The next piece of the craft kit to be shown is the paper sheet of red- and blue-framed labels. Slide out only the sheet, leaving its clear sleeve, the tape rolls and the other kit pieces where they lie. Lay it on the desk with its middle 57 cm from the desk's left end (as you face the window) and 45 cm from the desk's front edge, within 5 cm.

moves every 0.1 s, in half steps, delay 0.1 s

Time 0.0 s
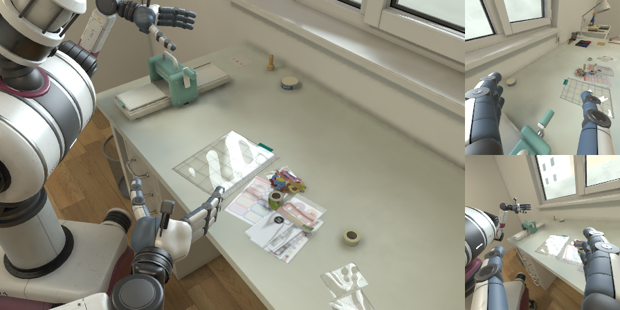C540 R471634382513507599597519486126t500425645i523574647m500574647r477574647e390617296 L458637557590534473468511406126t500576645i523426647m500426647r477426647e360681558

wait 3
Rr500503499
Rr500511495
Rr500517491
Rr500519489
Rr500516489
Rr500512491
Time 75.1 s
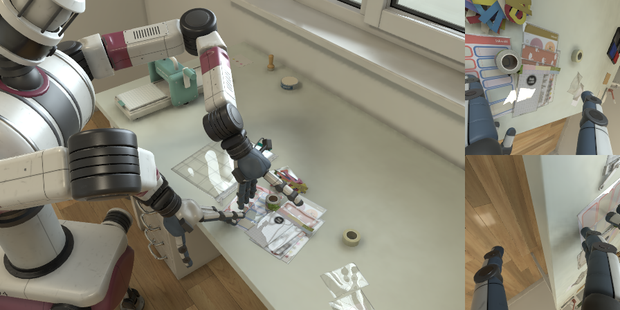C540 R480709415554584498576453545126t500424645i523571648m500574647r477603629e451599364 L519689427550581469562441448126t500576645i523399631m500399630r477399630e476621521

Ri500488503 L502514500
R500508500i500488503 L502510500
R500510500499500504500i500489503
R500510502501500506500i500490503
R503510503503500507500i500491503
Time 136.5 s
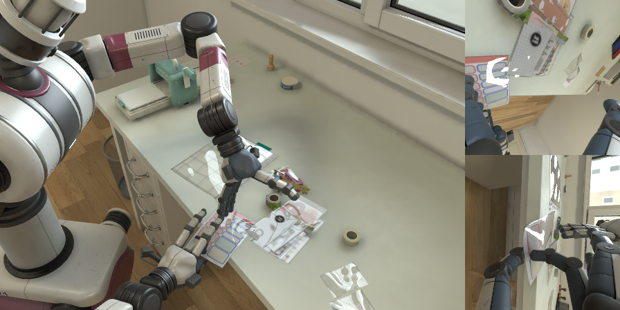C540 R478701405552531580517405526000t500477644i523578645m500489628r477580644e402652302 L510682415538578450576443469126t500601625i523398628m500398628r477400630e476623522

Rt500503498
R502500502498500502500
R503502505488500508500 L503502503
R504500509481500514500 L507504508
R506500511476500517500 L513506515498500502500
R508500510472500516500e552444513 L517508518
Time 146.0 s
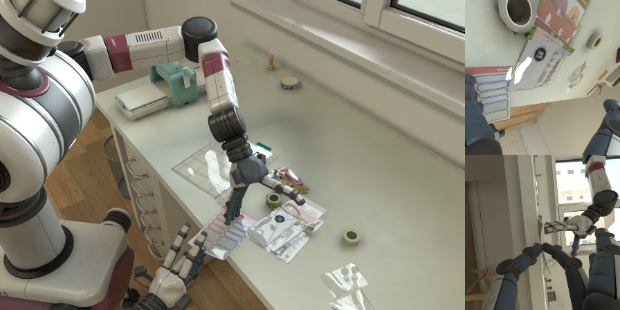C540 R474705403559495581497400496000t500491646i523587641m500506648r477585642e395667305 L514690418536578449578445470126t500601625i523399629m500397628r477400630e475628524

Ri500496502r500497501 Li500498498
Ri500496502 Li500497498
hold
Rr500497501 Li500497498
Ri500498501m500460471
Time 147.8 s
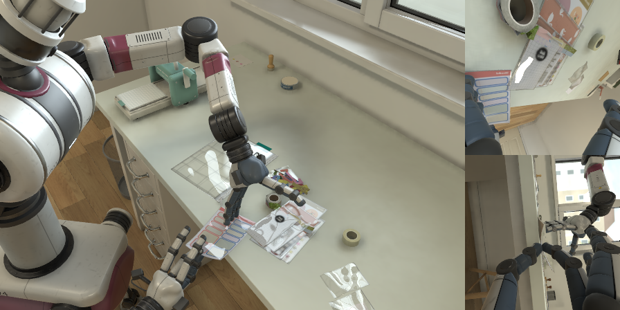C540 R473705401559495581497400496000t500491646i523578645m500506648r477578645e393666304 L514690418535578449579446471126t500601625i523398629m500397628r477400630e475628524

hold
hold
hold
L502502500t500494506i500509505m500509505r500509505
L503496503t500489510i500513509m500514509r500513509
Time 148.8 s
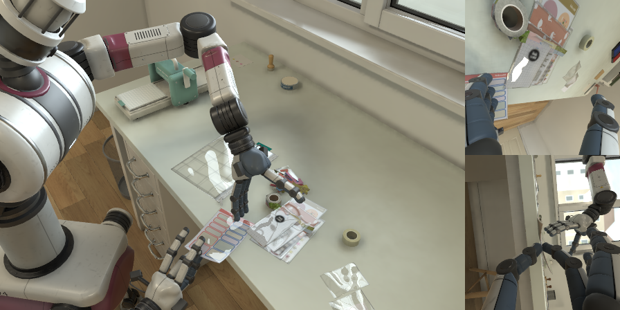C540 R472705400559495581497400496000t500491646i523578645m500506648r477578645e392666304 L516685421536577448577444470126t500587638i523417641m500418642r477419643e474625526

R505490507 L521474545499502496500t500487505i500511504m500512503r500511502
R508486510503500503500 L510482547498506491500t500489504i500510502m500510502r500512501
R508484512507500506500 L498492549498508489500t500492502i500514501m500513501r500513501
R507480514512502511500 L489500549498508489500i500513500m500512500r500513500
R509474514517502514500 L485502548497508487500t500496500i500512500m500511500r500512500
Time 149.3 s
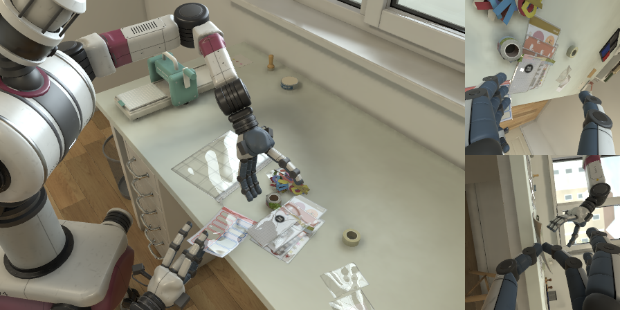C540 R474702402559494581500400492000t500491646i523578645m500506648r477578645e393665304 L519679433539574446572439468116t500571645i523437647m500437647r477439647e469623537

R509472514520502519500 L483504550497510485500t500490500i500511500m500511500r500511500
R509472514522502519500 L483504550497510485500t500489500i500512500m500511500r500512500
R509472514524502520500 L483504550497510487500t500489500i500512500m500511500r500512500
R511472515524504520500 L485506550497510487500t500490499i500512500m500511500r500512500
R511472515524504520500 L485506548497510487500t500490499i500512500m500512500r500510500
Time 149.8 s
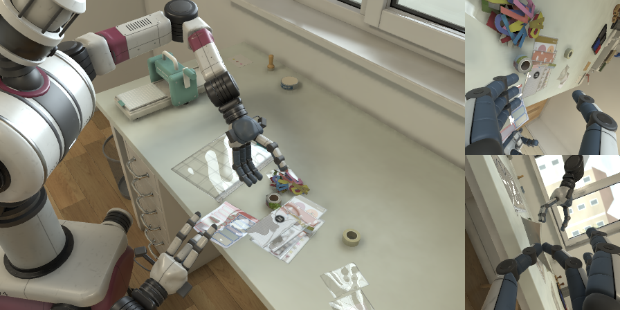C540 R476694406562488578516405473000t500491646i523578645m500506648r477578645e395666305 L515680446543567440561429464087t500559646i523455647m500454647r477457647e460625551

R509472516524502520500e498516508 L487504542497510487500t500489499i500505500m500510500r500505500e460516544
R509472514524502520500 L489502532498508491500t500489500i500505500m500505500r500504500
R509472514522502519500 L493502521497504493500t500488500i500504500m500503500
R509472514522504519500 L496502509498502498500t500488500
R509474514520504519500 Lt500494500i500501500m500501500
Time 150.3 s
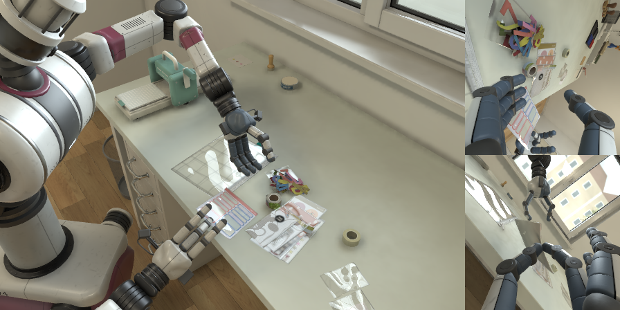C540 R479686410566484573531417454000t500492646i523578645m500506648r477578645e395670307 L512680454545562436552423463062t500544645i523465647m500465647r477465647e451628561

R506482510515502514500 Li500503500m500503500r500503500
R505488505510500508500 Lt500497500i500501500m500501500r500501500
Lt500496500i500502500m500502500r500502500
Lt500491499i500504499m500504499r500503499
R500500500 Lt500499500i500500499m500500499r500499500
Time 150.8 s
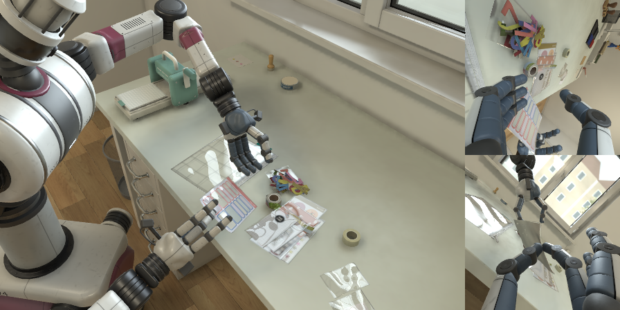C540 R481683412569483571538425445000t500492646i523578645m500506648r477578645e396672308 L512681454545562435552423462053t500538645i523467647m500467647r477467647e451628562

Lt500499500i500498500
Lt500501500
hold
Lt500495500i500505500m500504500r500505500
R500498502502502498500 L500502500498500500500i500505500
R500492502505504497500 L498504500494500499500
R501488504507508495500 L498506502490500498500t500497500
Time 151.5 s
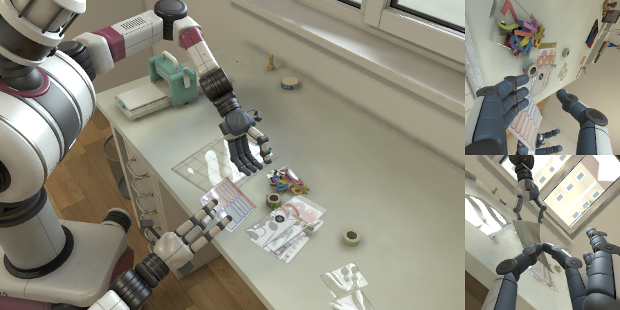C540 R480682412569481570536426444000t500492646i523578645m500506648r477578645e396672308 L512681454545561435552423463045t500532645i523470647m500470646r477470647e451628562

R501486504509510496500 L498508500488498497500i500501500m500502500
R501484504510510494500 L498510500488498499500t500496499i500502499r500503499
R501484504510510492500 L498510500486498499500t500499500i500501500r500501500
R501484504510508494500e497524516 L498508500486500499500
R501488504507508495500 L496510499486500497500t500501500r500499500
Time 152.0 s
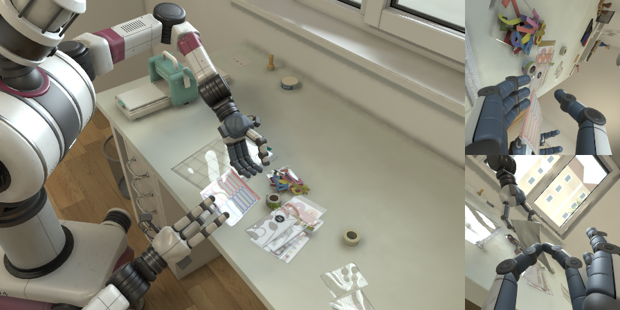C540 R481678413573472562528428436000t500492646i523578645m500506648r477578645e396677311 L511683454546553429551419473040t500529645i523472646m500472646r477472646e448632563

R500492502505506497500 L498508498486498497500
R500494502503504497500 L498508500488498499500
L498506500490500500500
L497504497
L493502492496500499500
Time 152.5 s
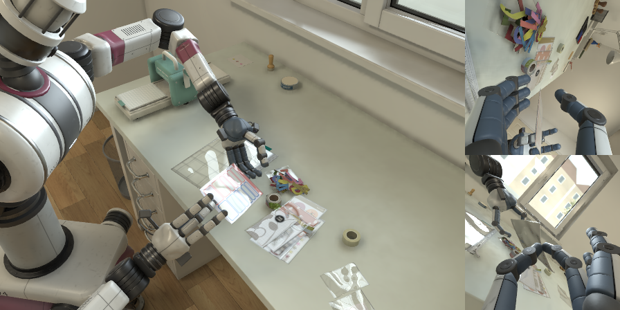C540 R481676413575469559523430433000t500492646i523578645m500506648r477578645e395680313 L510685454547545424550416481040t500530645i523472646m500472646r477472646e446637565

L490498488
L487498483
L484496478
L483494476
L483494476
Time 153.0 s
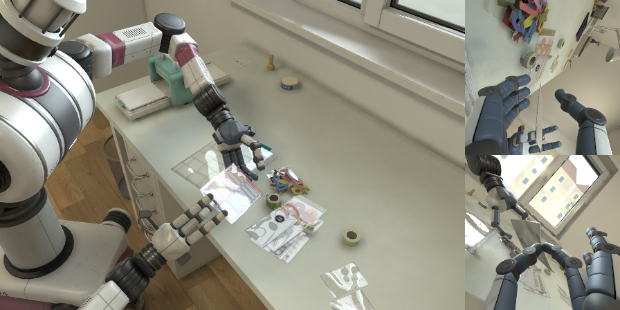C540 R481676413575469559523430433000t500492646i523578645m500506648r477578645e395680313 L507684449547544424550415482040t500530645i523472646m500472646r477472646e446640564

L483494476
L483496476
L484496478
L486496481
L491496486
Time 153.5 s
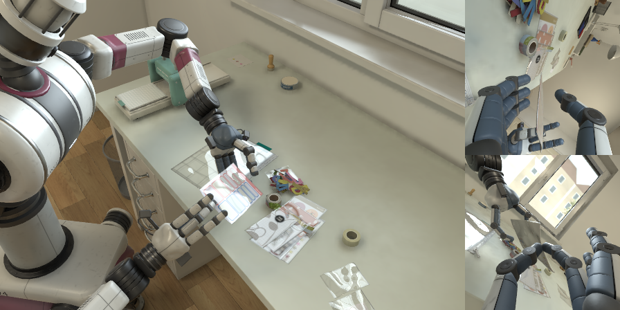C540 R481676413575469559523430433000t500492646i523578645m500506648r477578645e395680313 L503683443548544424550415482040t500530645i523472646m500472646r477472646e449643562

L495500493
hold
L498500500
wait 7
Lt500495500i500505500m500504500r500504500
hold
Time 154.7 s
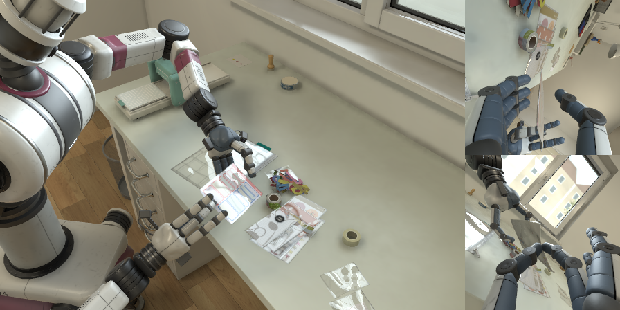C540 R481676413575469559523430433000t500492646i523578645m500506648r477578645e395680313 L502682442547544424550415482040t500530645i523472646m500472646r477472646e449644561

Li500505500m500504500r500504500
Lt500496500i500505500m500504500r500504500
Lt500496500i500505500m500504500r500504500
Lt500496500i500505500m500504500r500504500
Lt500496500i500505500m500504500r500504500
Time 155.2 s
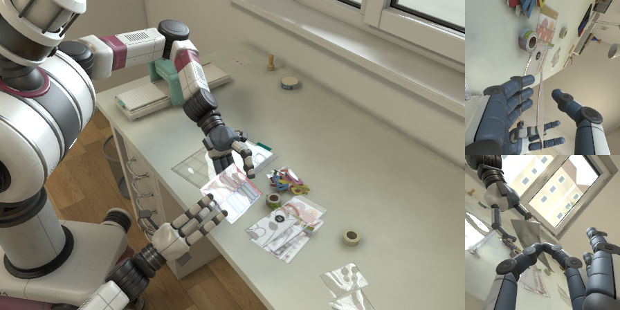C540 R481676413575469559523430433000t500492646i523578645m500506648r477578645e395680313 L502682442547544424550415482029t500524645i523479646m500478646r477477646e449644561

Lt500496500i500505500m500504500r500504500
Lt500496500i500505500m500504500r500504500
Lt500496500i500505500m500504500r500504500
Lt500496500i500505500m500504500r500504500
Lt500496500i500505500m500504500r500504500
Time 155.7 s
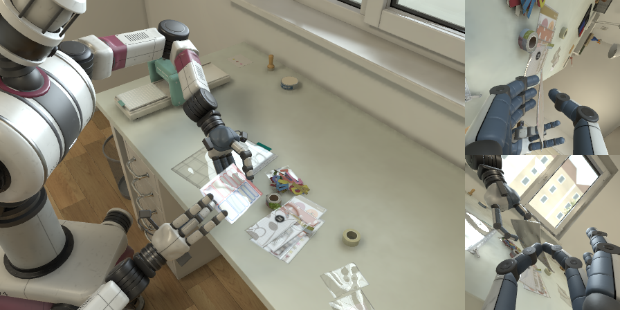C540 R481676413575469559523430433000t500492646i523578645m500506648r477578645e395680313 L502682442547544424550415482017t500519645i523486647m500483646r477483646e449644561

Lt500496500i500505500m500504500r500504500
Lt500496500i500505500m500504500r500504500
Lt500496500i500505500m500504500r500504500
Lt500496500i500505500m500504500r500504500
Lt500496500i500505500m500504500r500504500
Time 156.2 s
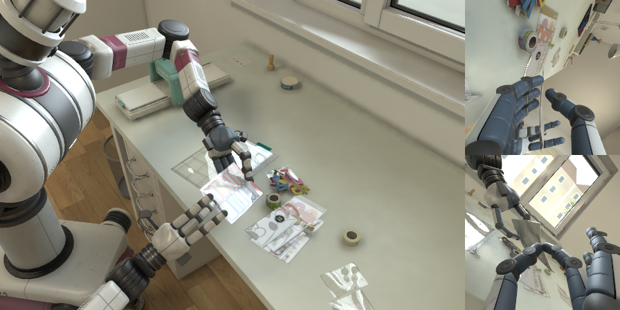C540 R481676413575469559523430433000t500492646i523578645m500506648r477578645e395680313 L502682442547544424550415482006t500513645i523493647m500489646r477489646e449644561

Lt500496500i500505500m500504500r500505500
Lt500496500m500504500r500505500
Lt500495500m500504500r500505500
Lm500505500r500505500
Lt500499499m500507499r500505499
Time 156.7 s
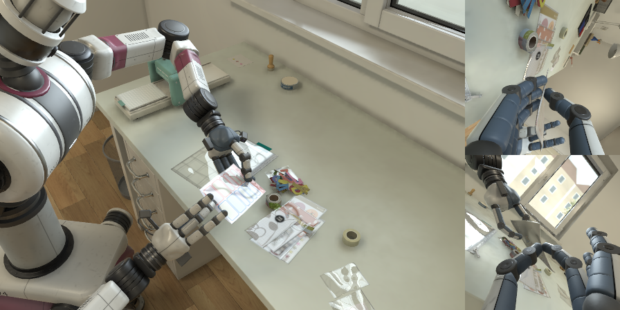C540 R481676413575469559523430433000t500492646i523578645m500506648r477578645e395680313 L502682442547544424550415482000t500510646i523498647m500492647r477495647e449644561

Lm500508499r500504499
Lt500494498i500503499m500504498r500502499
Lt500489496i500505498m500504497r500503498
Lt500486495i500506498m500505497r500504498
R498500500 Li500505498m500507497
